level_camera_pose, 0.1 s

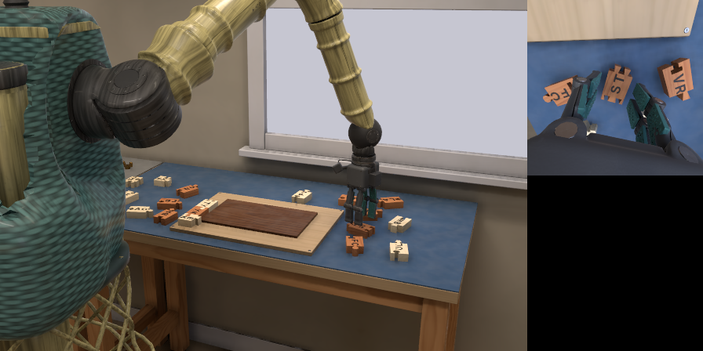R 260 620 1462, -1 100 -1, 67 1 74, 55. Base. Camera 678, 0 33 95, 100 1 0
R565655616499600499567501574055 B500500500

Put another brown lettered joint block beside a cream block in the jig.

R566657615500600500567500574055
